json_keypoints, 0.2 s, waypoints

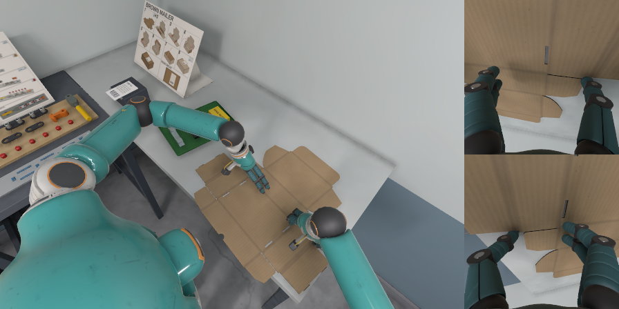R 489 -122 25, 23 17 -96, -3 99 17, 71, tips 0 -47 145, 12 41 147, -12 41 147. L 495 130 28, 25 -17 -95, 6 99 -16, 126, tips 0 74 146, 12 -74 147, -12 -74 147. Base. Camera 137 -178 759, 40 46 -80, 77 -64 2
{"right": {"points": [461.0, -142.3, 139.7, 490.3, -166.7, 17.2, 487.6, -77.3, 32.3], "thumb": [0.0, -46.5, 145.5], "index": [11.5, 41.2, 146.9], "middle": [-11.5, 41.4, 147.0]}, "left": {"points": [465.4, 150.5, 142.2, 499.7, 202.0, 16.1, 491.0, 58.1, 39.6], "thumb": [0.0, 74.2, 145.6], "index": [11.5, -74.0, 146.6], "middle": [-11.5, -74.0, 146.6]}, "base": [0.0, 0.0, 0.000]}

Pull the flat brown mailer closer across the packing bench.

{"right": {"points": [433.8, -142.0, 138.3, 463.4, -167.7, 15.3, 458.2, -73.9, 31.4], "thumb": [0.0, -47.5, 145.0], "index": [11.5, 44.4, 147.0], "middle": [-11.5, 44.7, 147.0]}, "left": {"points": [427.4, 155.1, 139.0, 458.1, 207.0, 12.1, 454.7, 63.0, 36.5], "thumb": [0.0, 73.0, 146.1]}, "base": [0.1, 0.1, 0.000]}
